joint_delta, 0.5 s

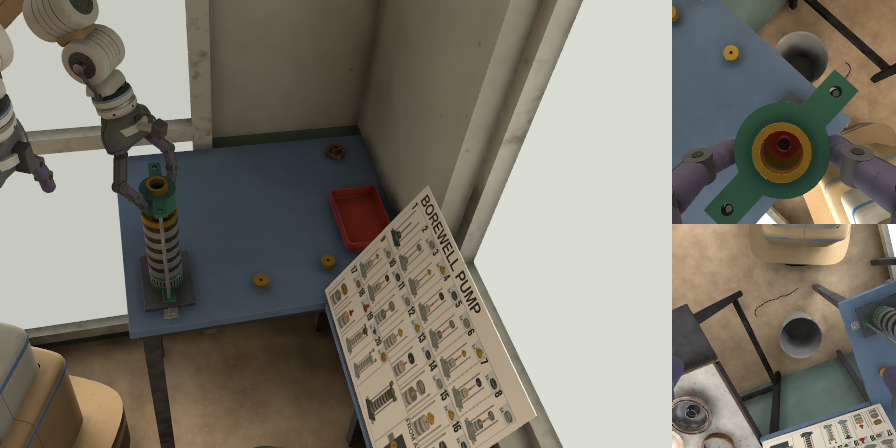R joints 169 -16 -143 66 -51 95 78, 340 -66 443, 0 0 -100, 0 100 0, 126, tips 0 -74 146, 0 74 147. L joints 144 36 -115 128 -62 15 -107, 387 206 246, 35 -13 -93, -34 -94 0, 51, tips 0 33 146, 0 -34 146. Torso joints 419. Base. Camera 717 -531 1080, -3 67 -75, 98 18 11

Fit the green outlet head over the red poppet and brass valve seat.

L488500497508503483504485t500471490i500543483
